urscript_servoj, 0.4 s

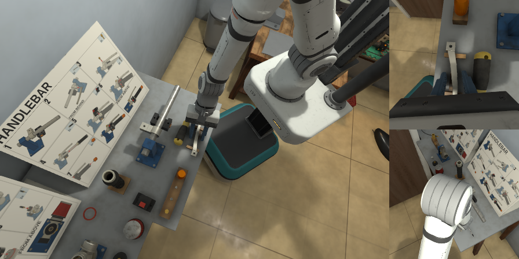R joints 14 34 139 -76 -24 -164, 452 -6 15, 29 33 -90, 75 -67 0, 34. Torso joints 497. Camera 685 174 745, -30 -26 -92, -85 52 13
servoj([0.2392, 0.5898, 2.4315, -1.3269, -0.4139, -2.8695])
rq_move(177)
set_torso([0.497])

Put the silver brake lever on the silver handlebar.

servoj([0.2405, 0.5916, 2.4288, -1.3315, -0.4138, -2.8656])
rq_move(255)
